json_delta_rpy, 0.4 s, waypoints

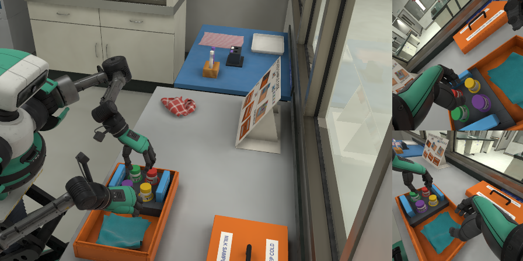R 479 -149 190, -23 41 -88, 87 50 0, 40, tips 15 19 124, 21 74 125, 4 75 125, -13 75 122, -27 77 109. L 468 64 155, 1 -1 -100, -100 1 -1, 36, tips 15 -22 124, 21 -73 125, 4 -73 125, -12 -73 122, -27 -75 109. Base. Camera 796 -956 1014, -11 83 -55, 99 17 4

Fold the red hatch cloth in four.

{"right": {"position": {"x": -0.5, "y": -0.2, "z": -0.1}, "rotation": {"roll": -0.1, "pitch": -0.1, "yaw": 0.0}, "thumb": {"thumb_x": 0.1, "thumb_y": -0.2, "thumb_z": 0.0}, "index": {"index_x": 0.0, "index_y": 0.1, "index_z": 0.0}, "middle": {"middle_x": 0.0, "middle_y": 0.1, "middle_z": 0.0}, "ring": {"ring_x": 0.0, "ring_y": 0.1, "ring_z": 0.0}, "little": {"little_x": 0.1, "little_y": 0.2, "little_z": 0.0}}, "left": {"position": {"x": -11.6, "y": 56.3, "z": -11.4}, "rotation": {"roll": -0.1, "pitch": 0.1, "yaw": 15.5}, "thumb": {"thumb_x": 0.0, "thumb_y": 0.6, "thumb_z": 0.0}, "index": {"index_x": 0.0, "index_y": -0.4, "index_z": 0.0}, "middle": {"middle_x": 0.0, "middle_y": -0.3, "middle_z": 0.0}, "ring": {"ring_x": 0.0, "ring_y": -0.4, "ring_z": 0.0}, "little": {"little_x": 0.1, "little_y": -0.3, "little_z": 0.0}}, "base": {"forward": 0.0, "left": 1.4, "turn_left": 0.0}}
